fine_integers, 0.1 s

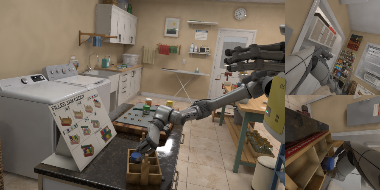R 673 153 993, 65 26 -71, -38 92 -1, 25, tips 14 23 134, 17 80 135, 7 48 67, -11 47 60. L 391 470 1434, 86 -37 -34, -49 -78 -40, 104, tips 9 10 133, 25 -112 135, 6 -113 135, -11 -113 131. Base. Camera 498 975 1465, 20 -95 -23, -97 -23 9
67278,15318,99279,-4667,23249,1765,2464,1416,2344,13363,1681,8011,13531,696,4845,6735,-1072,4710,5997,39061,47008,143409,-23348,10415,-17950,10370,877,987,13310,2492,-11247,13484,647,-11253,13532,-1140,-11322,13129,0,0,0

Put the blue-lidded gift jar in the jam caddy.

67285,15314,99195,-4667,23247,1768,2360,1416,2244,13363,1681,8111,13531,696,4845,6774,-1070,4646,6037,39045,47012,143413,-23330,10420,-17952,10370,877,987,13310,2492,-11248,13484,647,-11251,13532,-1140,-11322,13129,-8,14,1
